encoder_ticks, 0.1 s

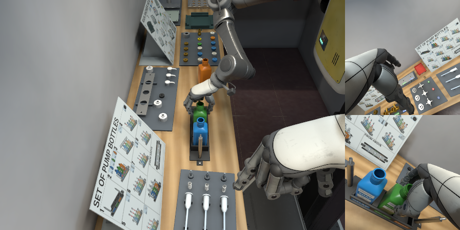R joints 62 39 -101 123 16 -85 115, 508 -51 967, 0 1 -100, 100 -2 0, 48, tips 13 17 134, 26 81 135, 7 81 135, -11 47 60. L joints -12 83 54 126 91 -96 28, 414 537 1389, 0 0 -100, -100 0 0, 74, tips 9 10 133, 16 -112 134, 6 -47 80, -11 -44 72. Torso joints 902. Base. Camera 550 769 1760, 6 -71 -70, -100 -4 -4
2748,2487,899,3452,2228,1084,3361,48,13,17,134,26,81,135,7,81,135,-11,47,60,1907,2990,2663,3487,3087,961,2371,74,9,10,133,16,-112,134,6,-47,80,-11,-44,72,902,0,0,2048

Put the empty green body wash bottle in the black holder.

2747,2483,884,3439,2218,1095,3372,33,13,40,129,25,69,133,7,69,132,-11,46,60,1908,2991,2664,3486,3088,960,2371,74,9,10,133,17,-113,135,6,-47,81,-11,-44,72,901,0,0,2048
